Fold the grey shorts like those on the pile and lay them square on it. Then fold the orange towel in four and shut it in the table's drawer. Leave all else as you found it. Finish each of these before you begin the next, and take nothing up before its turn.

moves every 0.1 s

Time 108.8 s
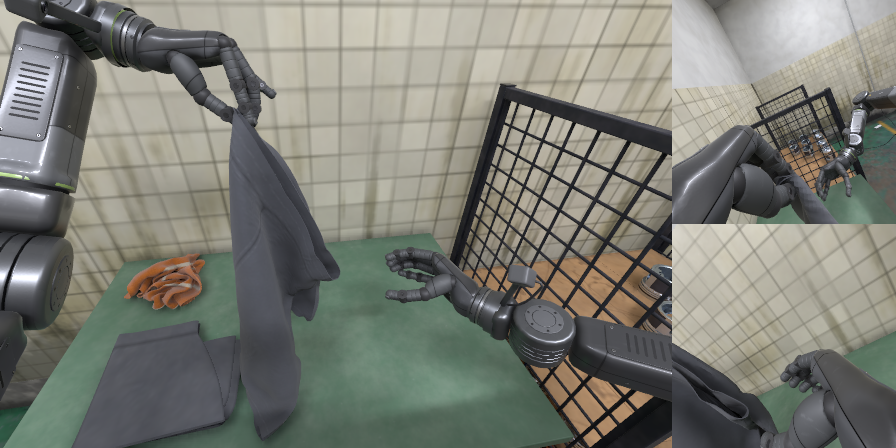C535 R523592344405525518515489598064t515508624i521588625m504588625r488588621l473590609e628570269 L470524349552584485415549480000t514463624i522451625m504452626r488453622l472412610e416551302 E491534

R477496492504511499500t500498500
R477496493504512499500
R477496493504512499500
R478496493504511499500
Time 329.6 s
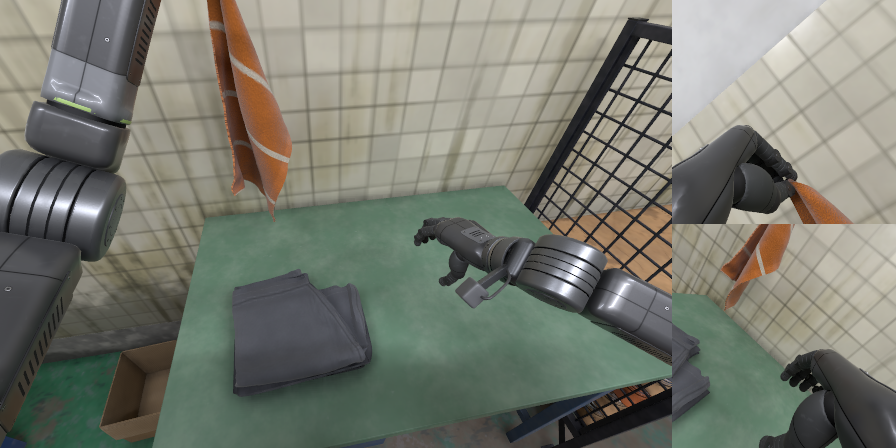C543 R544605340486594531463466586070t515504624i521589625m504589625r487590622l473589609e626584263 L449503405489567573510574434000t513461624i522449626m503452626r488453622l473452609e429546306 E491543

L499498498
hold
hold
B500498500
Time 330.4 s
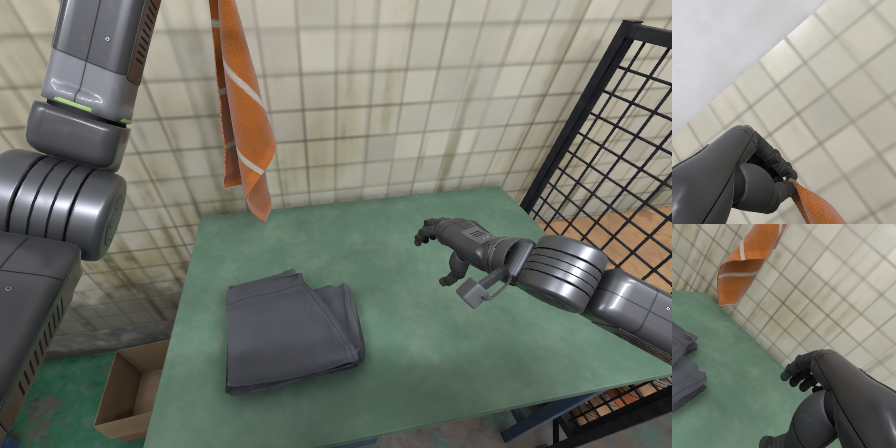C543 R545605339486594531462466586070t515505624i521589625m504589625r487590622l473589609e629583262 L449503405489567573511574434000t513461624i522449626m503452626r488453622l473452609e432546306 E492543

B492453501
B491448501
B490444501
B489442501
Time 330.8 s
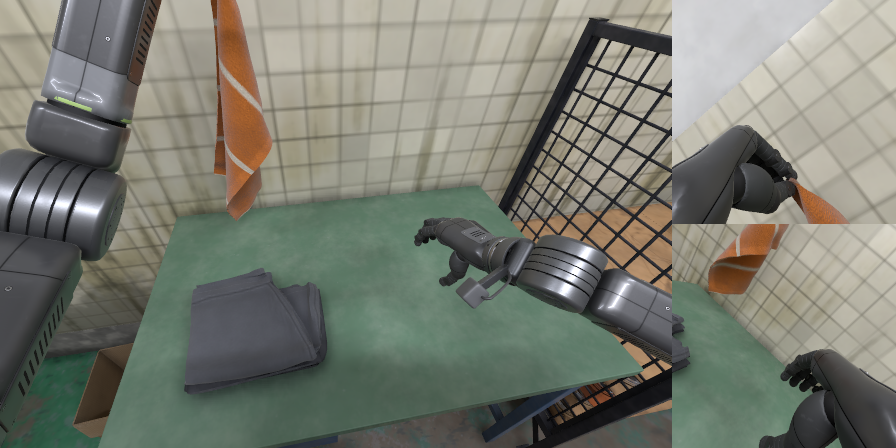C543 R544605339486594531463466586070t515504624i521589625m504589625r487590622l473589609e626583263 L449503405489567573510574434000t513461624i522449626m503452626r488453622l473452609e430546306 E491543

B489443501
B490444501
B491448501
B492455501
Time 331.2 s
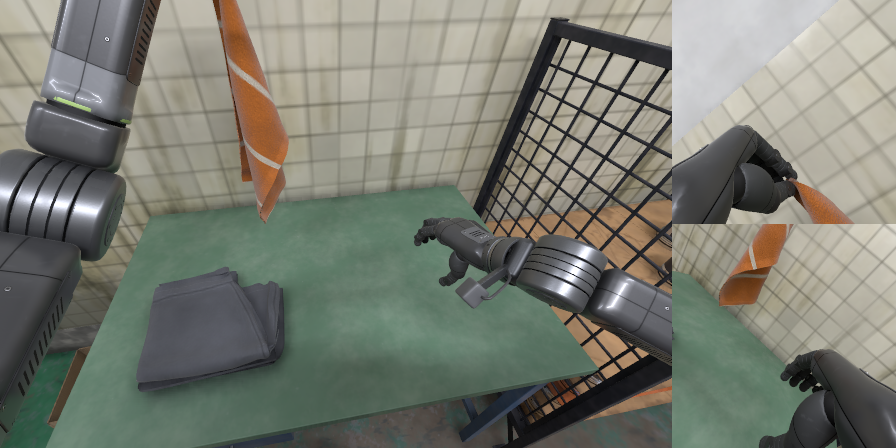C543 R544605340486594531463466586070t515504624i521589625m504589625r487590622l473589609e625584263 L449503405489567574510574434000t513461624i522449626m503452626r488453622l473452609e429546307 E491543

B493463501
B495472501
B496481500
hold
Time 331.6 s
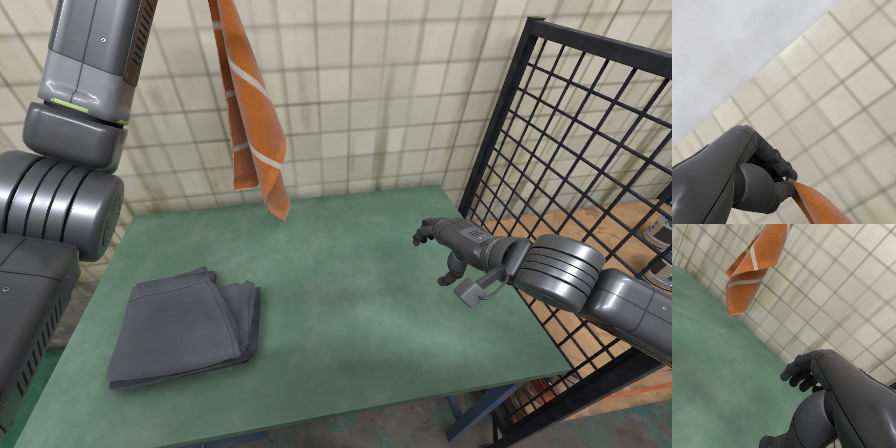C543 R543605339486594531463466586070t515504624i521589625m504589625r487590622l473589609e624584263 L448503405489567573510574434000t513461624i522449626m503452626r488453622l473452609e427546306 E491543

hold
hold
hold
hold
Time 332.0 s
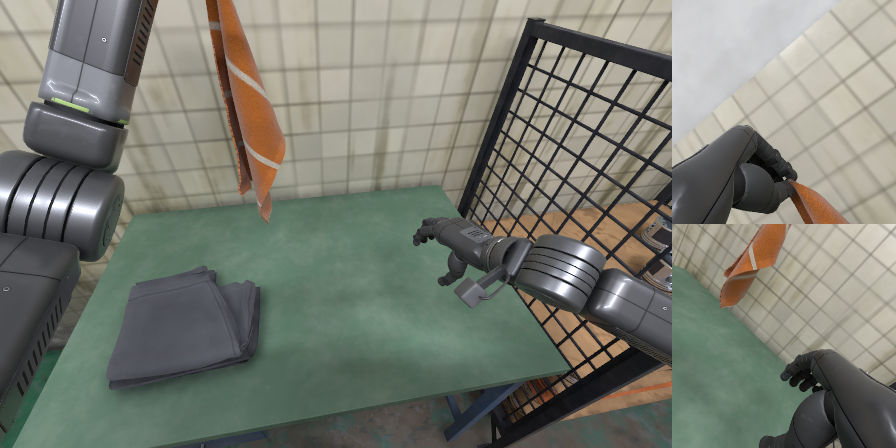C543 R544605340486594531462466586070t515505624i521589625m504589625r487590622l473589609e627584263 L448503405489567573511574434000t513461624i522449626m503452626r488453622l473452609e430546306 E491543

hold
hold
hold
hold
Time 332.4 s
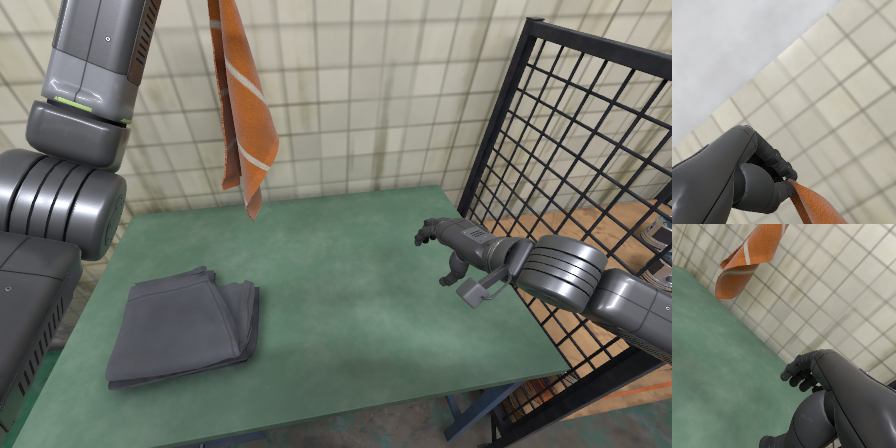C543 R544605339486594531463466586070t515504624i521589625m504589625r487590622l473589609e626583263 L449503405489567573510574434000t513461624i522449626m503452626r488453622l473452609e429546306 E491543

hold
hold
hold
R501499499501499501500 L503499495
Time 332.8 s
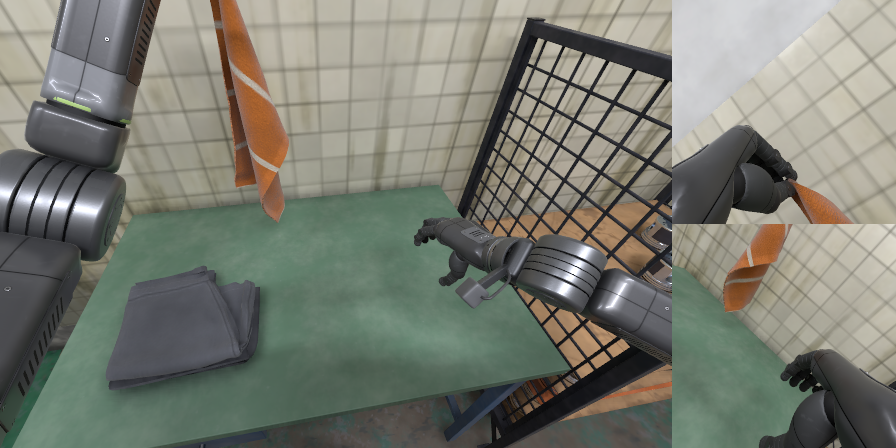C543 R544605339486594531463466586070t515504624i521589625m504589625r487590622l473589609e626583263 L449503405489567573510574434000t513461624i522449626m503452626r488453622l473452609e429546306 E491543

R501498499502498501500 L506500491499500500500
R502498499503497502500 L510502486498500500500
R503498499504496502500 L513502482498500500500
R504498499504495503500 L515503480498500499500
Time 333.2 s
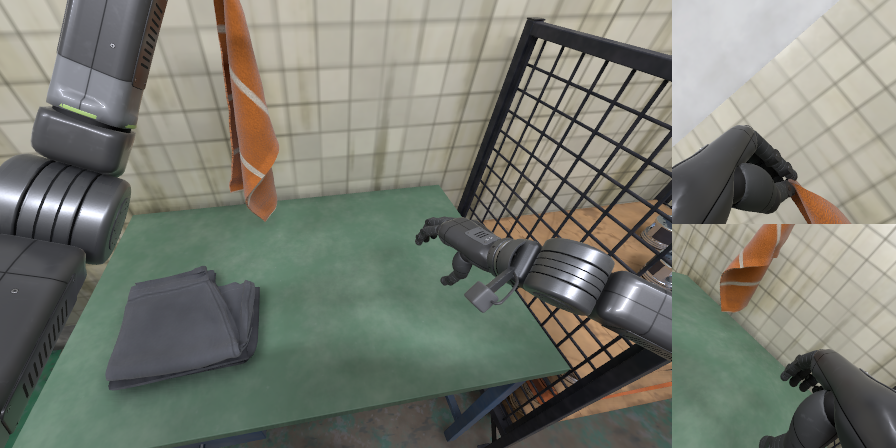C543 R545605340483593533461463584070t515504624i521589625m504589625r487590622l473589609e629579259 L452504401489568572510573432000t513461624i522449626m503452626r488453622l473452609e430548307 E491543

R503497499504495503500 L516503481497500499500
R503498499504495503500 L515504481497500499500
R503498499505495503500 L515503481497500500500e501500500
R503498499505495503500 L514503481497500500500e496496499
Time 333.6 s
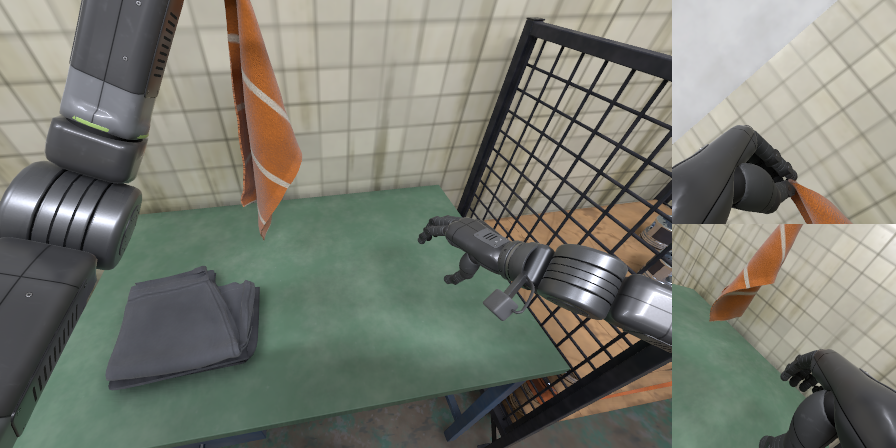C543 R546604340476589538456455578070t515504624i521589625m504589625r487590622l473589609e631573255 L460506393490571569511570430000t513461624i522449626m503452626r488453622l473452609e431550307 E491543

R502498499504495503500 L514502481497500500500e497495499
R502498499504495503500 L514503481497500499500
R503497499505495503500e503492490 L515502481497500499500
R504498499504495503500 L516504481497500499500
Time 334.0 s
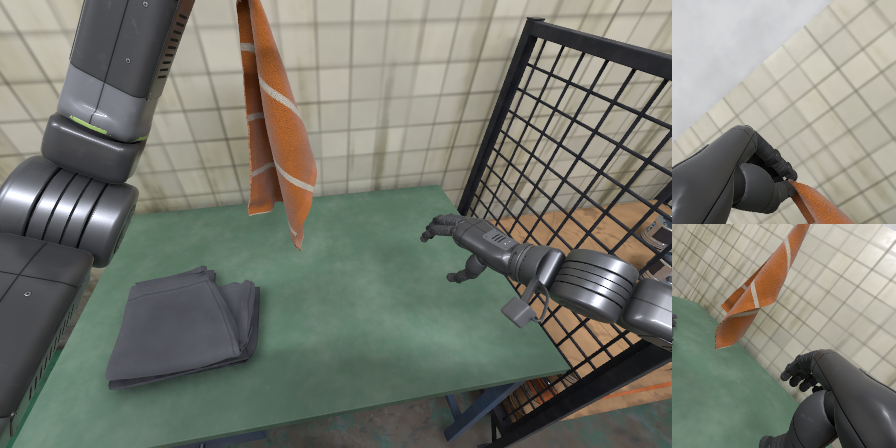C543 R548603340469586541453449572070t515504624i521589625m504589625r487590622l473589609e633570251 L466508386490574567512567427000t513461624i522449626m503452626r488453622l473452609e431548307 E491543

R503498499504495503500 L516503481497500500500e503496500
R503498499504495503500 L515504482497500500500e498491499
R503498499505495503500 L514502481e494490498
R502499499505495503500 L513503481497500499500e495488498
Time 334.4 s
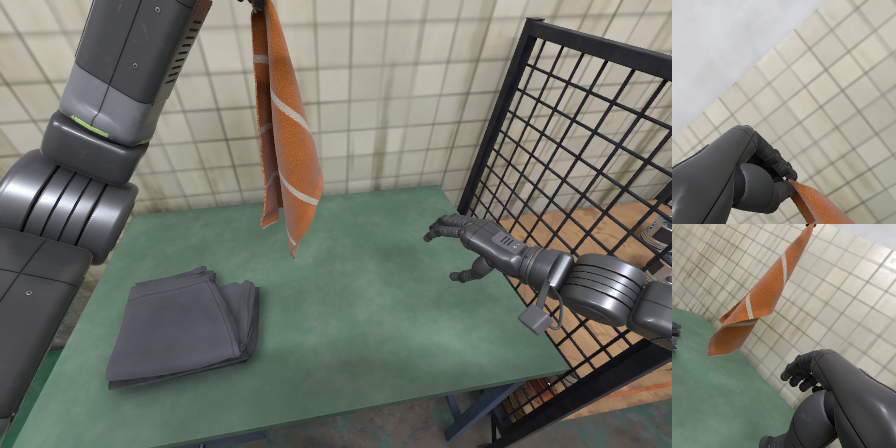C543 R549603340462582543450443565070t515504624i521589625m504589625r487590622l473589609e633567249 L473510379490576564512565425000t513461624i522449626m503452626r488453622l473452609e431546307 E491543

R503498500505495503500 L515502480497501499500e497487498
R503498500504495503500 L515503481497500499500e498488498
R503499500504495503500 L515504482497500500500e500487498
R502497501505495503500 L515502482497500500500e501486498
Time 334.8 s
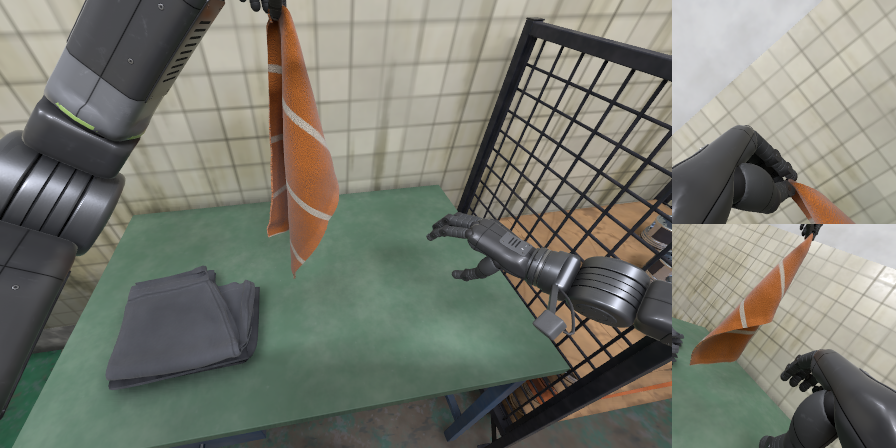C543 R550602341456578545449437558070t515505624i521589625m504589625r487590622l473589609e634561249 L479512373491578561512562423000t513461624i522449626m503452626r488453622l473452609e430541306 E491543

R502498500504495503500e500495501 L514503481497500500500e500484497
R502498499504495503500 L515503481497500499500e501484497
R503499498504495502500 L514503482497500499500e502485497
R503499499503496502500 L511502485e504487498
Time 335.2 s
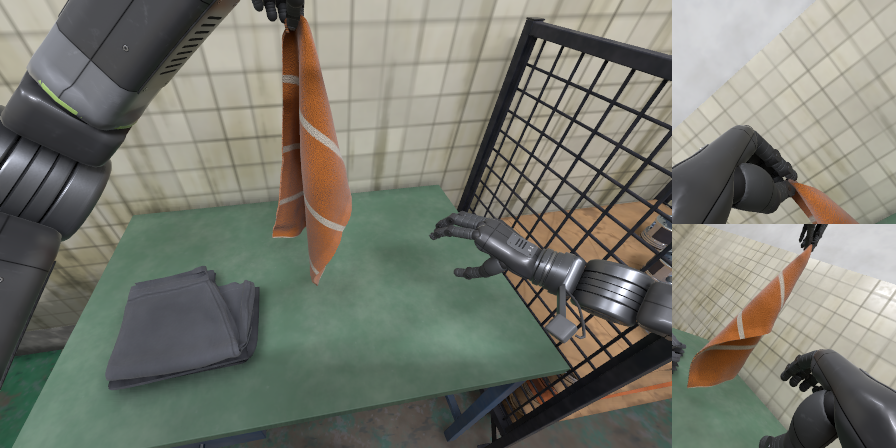C543 R552602341449572547447431549070t515504624i521589625m504589625r487590622l473589609e634560249 L486513365491581558512559420000t513461624i522449626m503452626r488453622l473452609e430535305 E491543

R501499499502497502500 L507501489498500500500e502490498
R500499500 L503500494e502495499
Le501497499
hold
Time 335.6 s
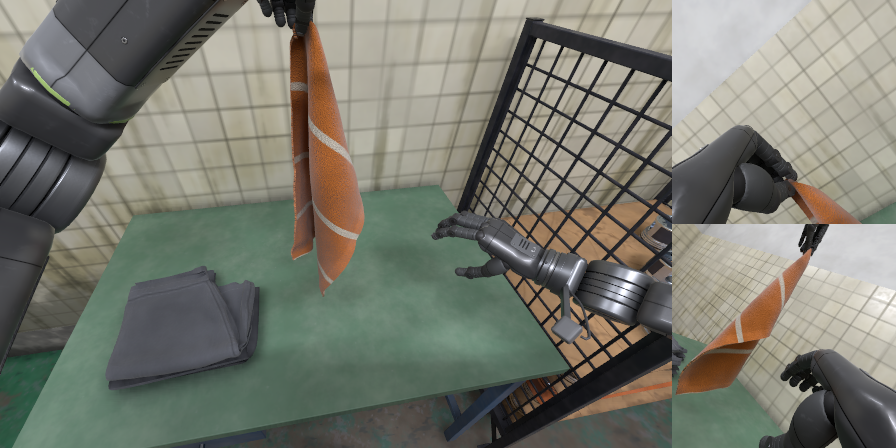C543 R552602341447571547447429547070t515504624i521589625m504589625r487590622l473589609e634559250 L488514362491582557512557419000t513461624i522449626m503452626r488453622l473452609e430533304 E491543

hold
hold
hold
hold
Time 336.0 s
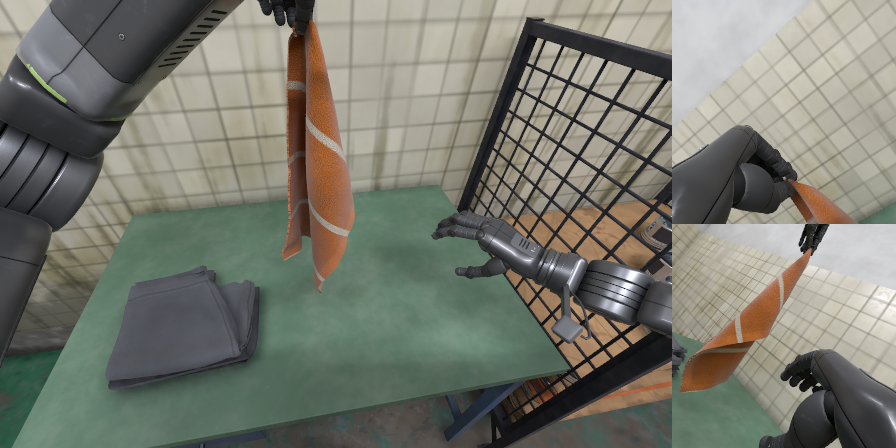C543 R552602341447571547447429547070t515504624i521589625m504589625r487590622l473589609e634559250 L488514362491582557512557419000t513461624i522449626m503452626r488453622l473452609e430532304 E491543

hold
hold
hold
E504489
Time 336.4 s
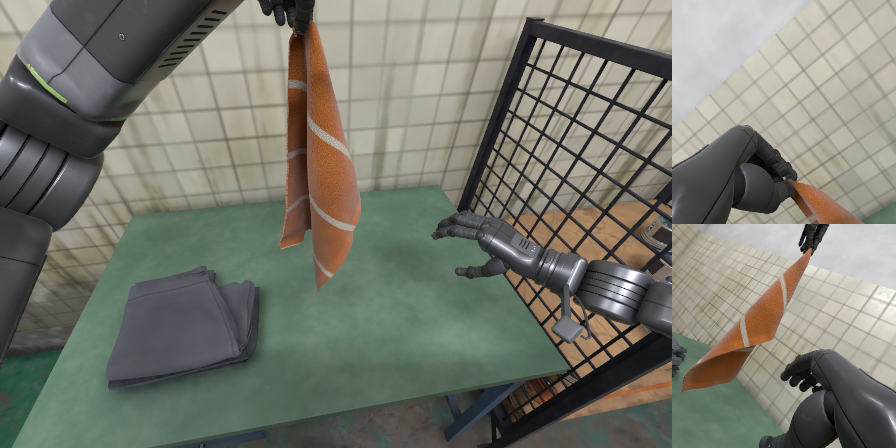C543 R552602341447571547447429547070t515504624i521589625m504589625r487590622l473589609e634559250 L488514362491582557512557419000t513461624i522449626m503452626r488453622l473452609e430532304 E491543

E509472
E513462
E510468
hold
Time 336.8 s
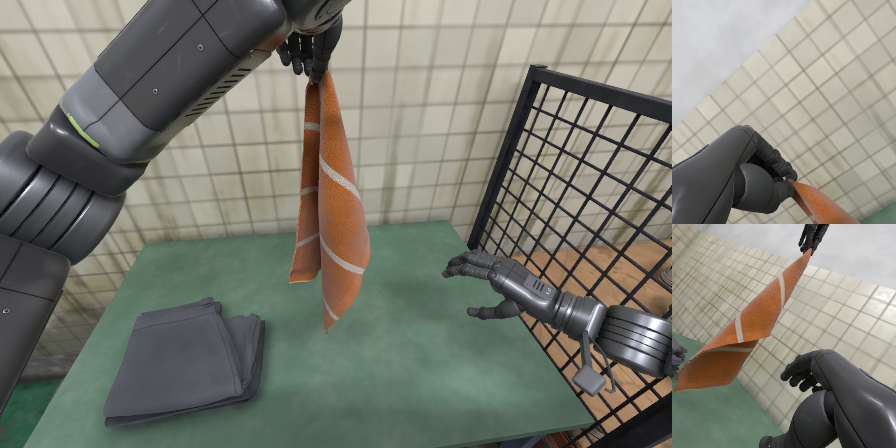C536 R557604337449571549449429549070t515504624i521589625m504589625r487590622l473589609e635562243 L494516361493582557509557418000t513461624i522449626m503452626r488453622l473452609e433535306 E494536

hold
hold
hold
hold
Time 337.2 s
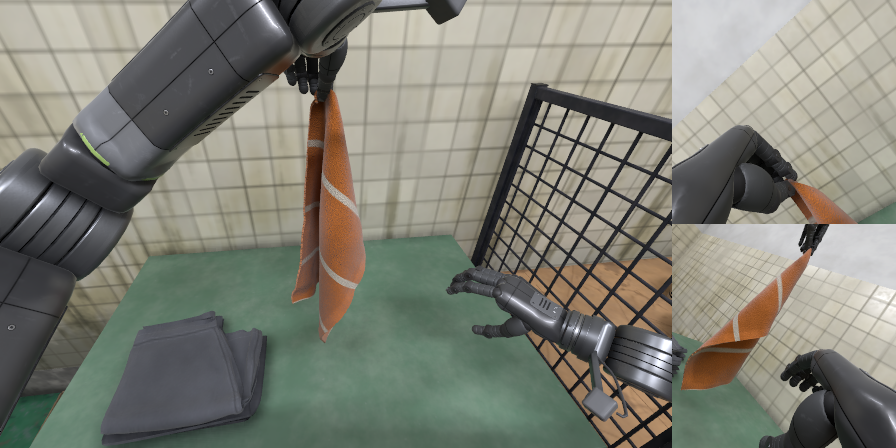C535 R558605337449571549450429549070t515504624i521589625m504589625r487590622l473589609e635563242 L495517361494582557508557418000t513461624i522449626m503452626r488453622l473452609e434535306 E494534

hold
hold
hold
hold
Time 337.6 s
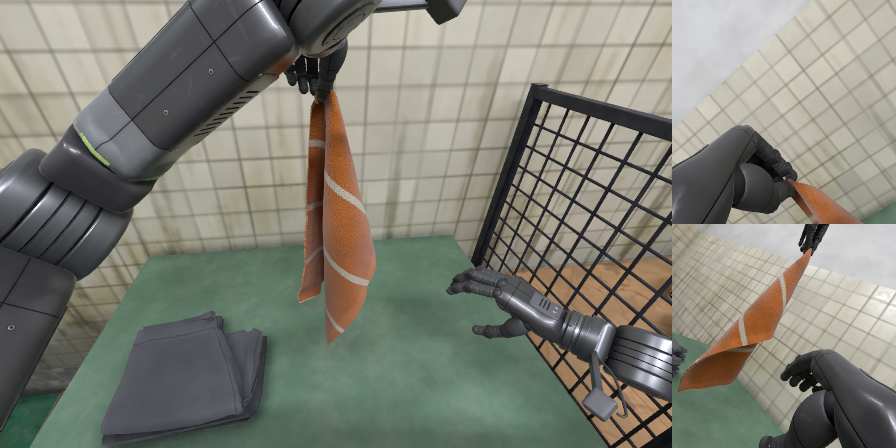C535 R558605337449571549450429549070t515504624i521589625m504589625r487590622l473589609e635563242 L495517361494582557508557418000t513461624i522449626m503452626r488453622l473452609e433535306 E494534

hold
hold
hold
hold
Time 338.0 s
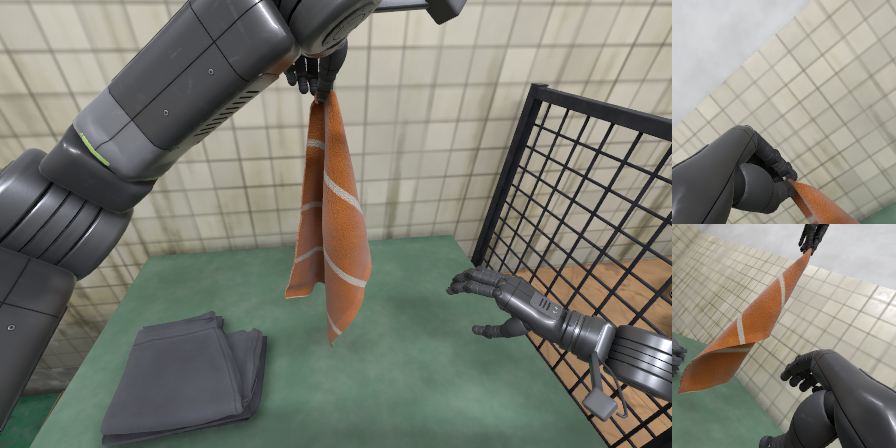C535 R558605337449571549450429549070t515504624i521589625m504589625r487590622l473589609e635563242 L495517361494582557508557418000t513461624i522449626m503452626r488453622l473452609e433535306 E494534

hold
hold
hold
hold
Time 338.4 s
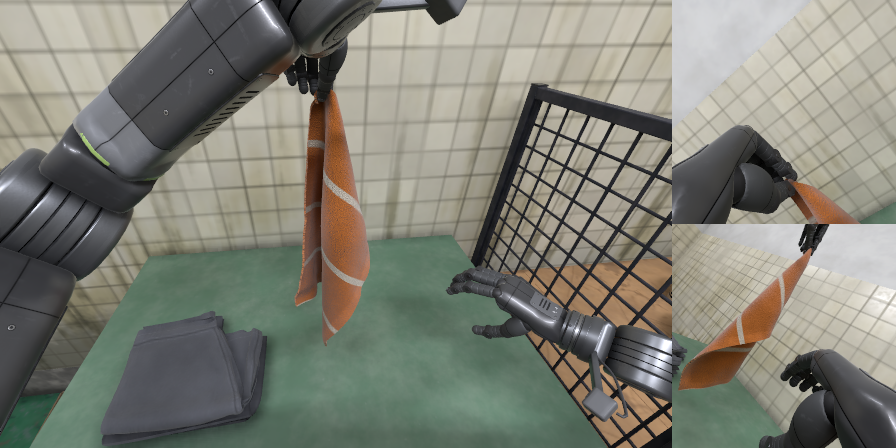C535 R558605337449571549450429549070t515504624i521589625m504589625r487590622l473589609e635563242 L495517361494582557508557418000t513461624i522449626m503452626r488453622l473452609e433535306 E494534

hold
hold
hold
hold
